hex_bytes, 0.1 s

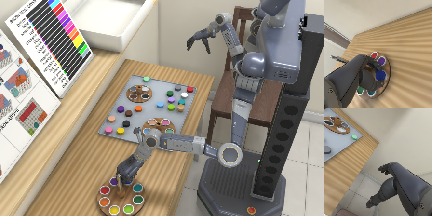R 210 1238 1746, 0 100 0, -95 0 31, 96, tips 15 -12 123, 21 106 124, 4 106 125, -13 107 122, -28 104 102. L -140 1317 932, 0 100 0, 89 0 45, 29, tips 15 -24 125, 24 -68 125, 6 -69 125, -10 -43 56, -22 -41 51. Base. Camera 1357, 0 70 72, 100 0 0

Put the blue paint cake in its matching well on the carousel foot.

80080080080080080000080080080080080080080080080080080080080080080082080F7AC800800800A547FE8168037FF7ED8028007ED801800800800800800800800800800
